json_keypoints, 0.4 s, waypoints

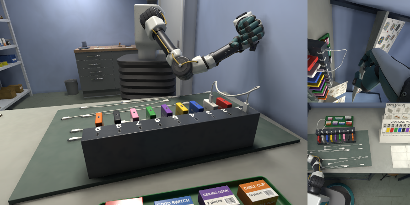R 357 -582 288, -71 -58 -40, 53 -81 25, 8, tips 17 31 107, 18 63 108, 6 43 74, -10 40 66, -22 39 60. Base. Camera 157 -1219 347, -12 91 -39, 99 12 -2
{"arm": {"points": [441.3, -511.5, 335.9, 349.3, -570.2, 284.1, 363.9, -592.8, 291.2], "thumb": [17.3, 30.5, 106.6], "index": [17.8, 63.4, 108.0], "middle": [6.3, 43.2, 74.2], "ring": [-9.8, 40.3, 66.5], "little": [-21.6, 38.8, 59.9]}, "base": [0.0, 0.0, 0.000]}

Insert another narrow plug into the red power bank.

{"arm": {"points": [404.4, -454.0, 282.4, 340.7, -519.5, 203.3, 355.8, -540.6, 213.5], "thumb": [17.3, 30.8, 106.6], "index": [17.7, 63.6, 108.5], "middle": [6.3, 43.2, 74.3], "ring": [-9.8, 40.3, 66.6], "little": [-21.4, 38.8, 60.0]}}
